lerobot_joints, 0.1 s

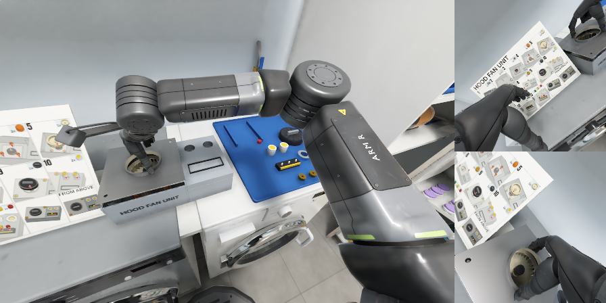R joints 118 13 -96 97 76 -68 66, 501 81 128, 0 1 -100, 91 42 0, 89, tips 15 -5 125, 24 99 126, 6 99 126, -10 43 56, -22 42 51. L joints 124 100 -74 124 97 -92 20, 332 422 204, 0 0 -100, -100 9 0, 96, tips 15 12 123, 21 -106 124, 4 -106 125, -13 -107 122, -28 -104 102. Torso joints 202. Base. Head -20 35. Camera 143 -27 443, 68 -28 -67, -34 -94 5
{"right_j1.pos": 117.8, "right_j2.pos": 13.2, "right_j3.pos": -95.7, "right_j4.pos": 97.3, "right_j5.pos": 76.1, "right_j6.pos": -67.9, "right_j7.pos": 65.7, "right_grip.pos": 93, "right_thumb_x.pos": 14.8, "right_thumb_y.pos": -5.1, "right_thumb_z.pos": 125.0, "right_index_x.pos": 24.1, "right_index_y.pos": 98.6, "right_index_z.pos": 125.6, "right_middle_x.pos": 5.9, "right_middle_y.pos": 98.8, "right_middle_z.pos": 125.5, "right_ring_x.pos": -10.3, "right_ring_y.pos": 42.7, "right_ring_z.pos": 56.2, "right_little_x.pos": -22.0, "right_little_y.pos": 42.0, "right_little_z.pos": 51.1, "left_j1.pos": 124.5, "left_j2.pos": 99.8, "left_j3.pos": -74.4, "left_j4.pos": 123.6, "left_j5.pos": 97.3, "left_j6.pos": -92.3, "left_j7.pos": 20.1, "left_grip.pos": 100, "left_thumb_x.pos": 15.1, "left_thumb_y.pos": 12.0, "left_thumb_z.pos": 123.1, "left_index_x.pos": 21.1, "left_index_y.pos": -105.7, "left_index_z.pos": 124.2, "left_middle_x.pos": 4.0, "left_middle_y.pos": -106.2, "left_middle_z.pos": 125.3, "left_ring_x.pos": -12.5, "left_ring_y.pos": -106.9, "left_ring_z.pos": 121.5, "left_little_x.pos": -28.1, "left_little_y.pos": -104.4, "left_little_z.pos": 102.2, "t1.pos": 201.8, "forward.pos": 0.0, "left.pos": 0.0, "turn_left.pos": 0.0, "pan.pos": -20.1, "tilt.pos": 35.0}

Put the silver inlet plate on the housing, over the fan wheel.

{"right_j1.pos": 117.3, "right_j2.pos": 13.8, "right_j3.pos": -95.8, "right_j4.pos": 97.9, "right_j5.pos": 75.6, "right_j6.pos": -67.6, "right_j7.pos": 66.6, "right_grip.pos": 77, "right_thumb_x.pos": 15.0, "right_thumb_y.pos": 23.0, "right_thumb_z.pos": 127.0, "right_index_x.pos": 22.9, "right_index_y.pos": 82.6, "right_index_z.pos": 127.5, "right_middle_x.pos": 6.0, "right_middle_y.pos": 83.7, "right_middle_z.pos": 125.3, "right_ring_x.pos": -10.4, "right_ring_y.pos": 43.0, "right_ring_z.pos": 56.1, "right_little_x.pos": -21.6, "right_little_y.pos": 42.0, "right_little_z.pos": 51.0, "left_j1.pos": 124.5, "left_j2.pos": 99.8, "left_j3.pos": -74.4, "left_j4.pos": 123.6, "left_j5.pos": 97.3, "left_j6.pos": -92.3, "left_j7.pos": 20.1, "left_grip.pos": 100, "left_thumb_x.pos": 15.1, "left_thumb_y.pos": 12.0, "left_thumb_z.pos": 123.1, "left_index_x.pos": 21.1, "left_index_y.pos": -105.6, "left_index_z.pos": 124.2, "left_middle_x.pos": 4.0, "left_middle_y.pos": -106.2, "left_middle_z.pos": 125.3, "left_ring_x.pos": -12.5, "left_ring_y.pos": -106.9, "left_ring_z.pos": 121.5, "left_little_x.pos": -28.1, "left_little_y.pos": -104.4, "left_little_z.pos": 102.2, "t1.pos": 201.9, "forward.pos": 0.0, "left.pos": 0.0, "turn_left.pos": 0.0, "pan.pos": -20.0, "tilt.pos": 35.0}
